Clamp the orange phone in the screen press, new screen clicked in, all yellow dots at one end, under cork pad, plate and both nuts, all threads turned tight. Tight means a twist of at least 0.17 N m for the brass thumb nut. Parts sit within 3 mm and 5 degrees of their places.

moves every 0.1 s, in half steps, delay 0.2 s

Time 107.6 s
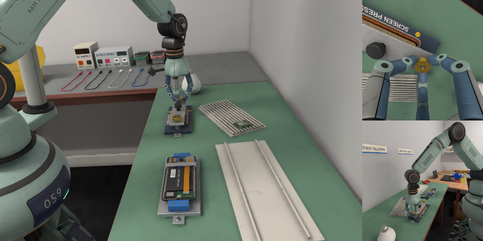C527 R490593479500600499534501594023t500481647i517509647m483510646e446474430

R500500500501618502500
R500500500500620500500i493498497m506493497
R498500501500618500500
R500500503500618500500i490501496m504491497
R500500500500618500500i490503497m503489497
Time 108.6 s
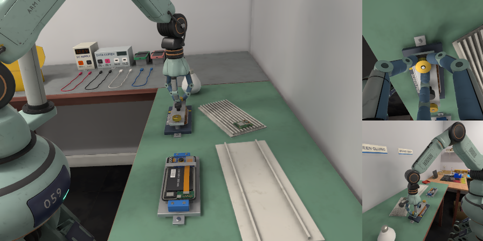C527 R490593479500600500556500417023t500482647i519505646m487516646e446474430

R500500497500618500500
R499500498500610500500
R497498500500570500500t501506498
R497498500500526500500
hold
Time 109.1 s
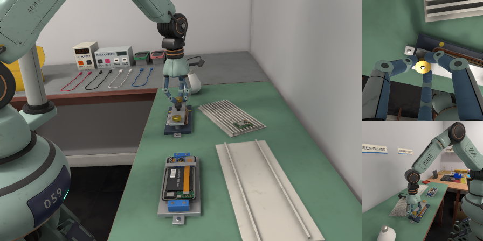C527 R490593479500600500458500409022t500482647i519503646m489517646e446473430

R497500500498502501500
hold
hold
R497500500500498500500t501505498i495501499m502493498
R497500500500488500500t500502500i498502500m500496500
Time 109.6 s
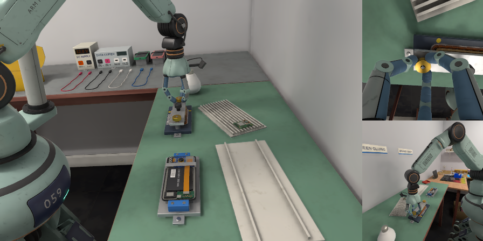C527 R490593479500600500453500412022t500482647i519503646m489516646e446474430

R497500500500448500500t500499500i501501500m499500500
R499500498500408500500t500497500i502503500m496501500
R499500498500390500500t500495500i504503500m495502500
R500500500500386500500t500491499i505507500m490501500
R500500500500388500500t500493499i503507500m492498500
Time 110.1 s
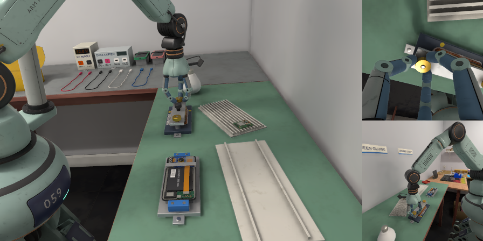C527 R490593479500600500499500400027t500479647i521505646m487517646e446473430

R500500500500388500500t500497499i501506500m493497500
R500500500500388500500i499504501m497497501
R500500500500388500500
R500500500500384500500
R500500500500386500500m500499500
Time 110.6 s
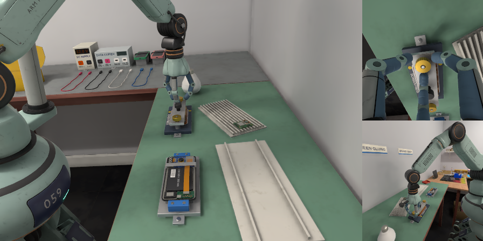C527 R490593479500600500587500451039t500472646i524513646m477515646e446473430

R500500500500386500500
R500500500500388500500
R500500500500386500500
R500500500500386500500
R500500500500386500500
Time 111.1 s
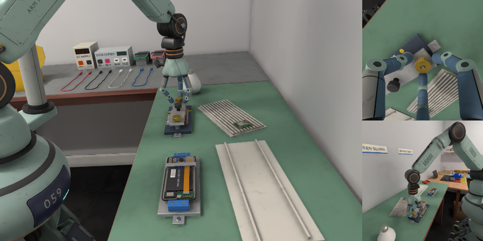C527 R490593479500600500585500553038t500473646i524513647m477514647e446473430

R500500500500386500500
R500500500500388500500
R500500500500394500500
R500500500500434500500
R500500500500478500500
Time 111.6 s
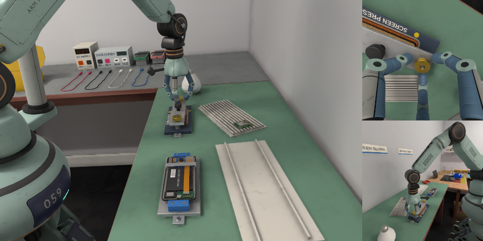C527 R490593479500600500495500600038t500473646i524513647m477514647e446473430

hold
hold
Rt500504500i495497500m504497500
hold
Rt500504501i495497500m504497500
Rt500504500i494497499m505497499
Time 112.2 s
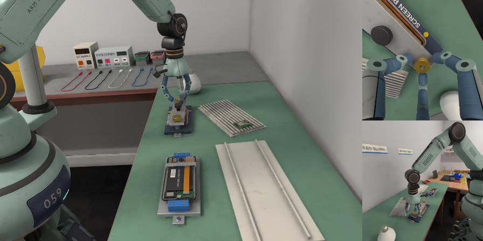C527 R490593479500600500476500597035t500474646i522512647m478513647e446473430

R500500500500502500500t500505500i495497500m505497500
R500500500500504500500t500506500i495497500
R500500500500512500500t500501499i498499499m501499499
R500500500500518500500t500513493i483491489m517490490
R500502500500520500500t500525485i469483476m531482477
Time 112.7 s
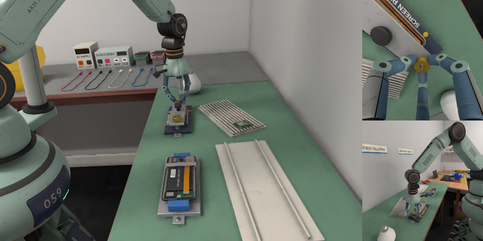C527 R490593479500600500479500598025t500479648i517509648m482511648e446473430

R500500500500522500500t500526485i467482475m532480475
R502498499500522500500t500523488i471485480m528481480
R502498499500522500500m526480480
R500498500500522500500t500524487i469485478m526478479
R500498500500522500500t500527484i465484473m529475474
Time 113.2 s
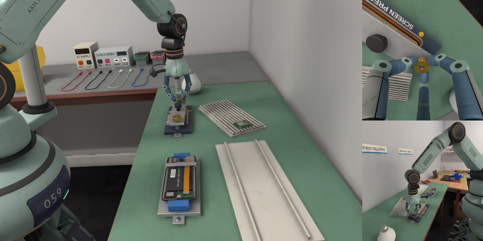C527 R490593479500600500498500600020t500481646i516507646m486512646e446474430

R500498500500522500500t500530481i461483468m531473470
R499498498500522500500t500531480i459483466m532473468
R499498498500522500500i459484466
R499498498500522500500i458485466m531472469
R497498500500522500500
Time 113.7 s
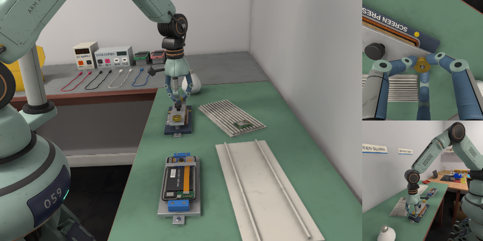C527 R490593479500600500519500598020t500482645i518505646m488513645e446474430

R497498500500524500500i457488467m529470470
R497498500500524500500
R496498501500524500500i456490466m527468469
R496498501500524500500
R498498501500524500500t501530480i455492466m526465469
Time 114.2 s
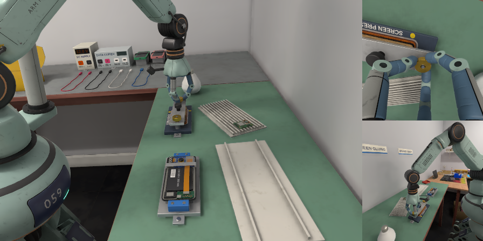C527 R490593479500600500538500593020t500482645i519503645m490515644e446474430

R500496500500522500500
R500496500502520499500t501530480i456495468m525463468
R500496500502514499500t501530481i456496468m524462468
Rt501530481m524461468
Rt502530480i456498468m523460467
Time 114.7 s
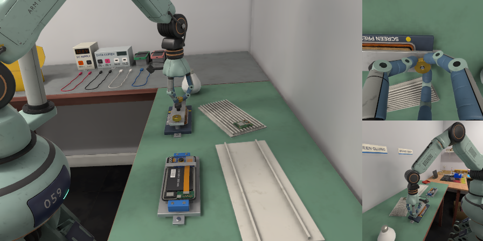C527 R490593479500600500554500584019t500482645i517501645m491516644e446474430

Rt502530480i455499468
Rt502530481m523459467
Rt502530480i455500468m522458466
Rt501524486i461495473m524465471
Rt500508496i485498494m510489493
Rt500499500i501501500m499501500
Rt500497500i502502500m497501500
Rt500496500i503504500m495501500
Rt500483501i515513501m481506501
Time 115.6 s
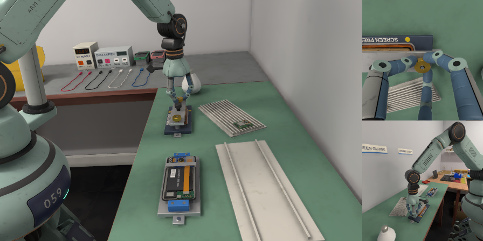C527 R490593479500600500555500583023t500480645i519500645m491518645e446473430

Rt500483501i517515500m478503501
Rt500489501i510514501m484501502
Ri502508501m492498501
Ri498504501
hold
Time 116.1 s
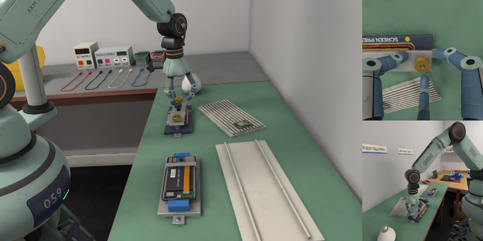C527 R490593479500600500556500583057t500463646i533516646m470520646e446473430

Rm500499500
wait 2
R500480500
R500458500
R500438500
R499426498
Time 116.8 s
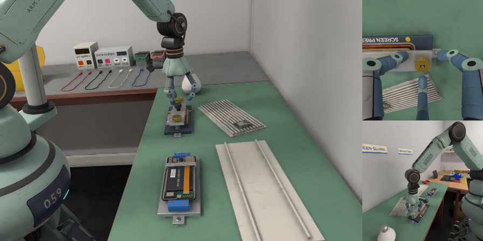C527 R490590479500600500556500583057t500464647i532518647m469518647e444471428

R499424498
R498426501
R500436503
R500450500
R500472500
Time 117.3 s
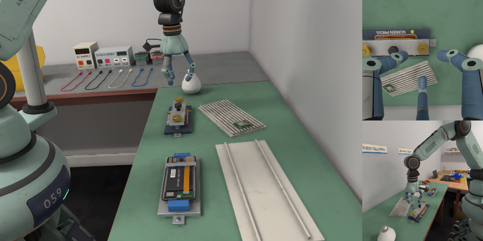C527 R490570479501600500556499583057t500464647i532518647m469518647e438463423

hold
hold
hold
hold
hold
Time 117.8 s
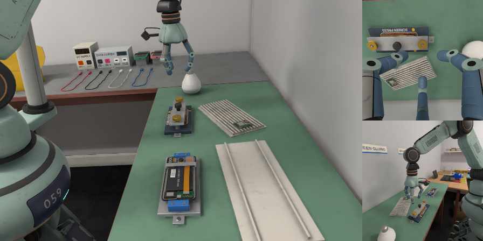C527 R490565479500600500556500583057t500464647i532518647m469518647e437462422

hold
hold
hold
hold
hold
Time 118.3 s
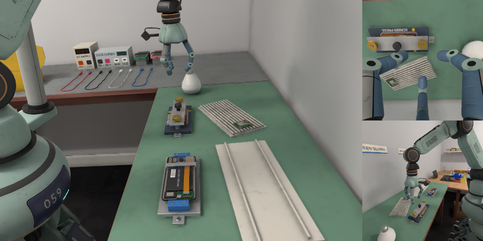C527 R490565479500600500556500583057t500464647i532518647m469518647e437462422

done
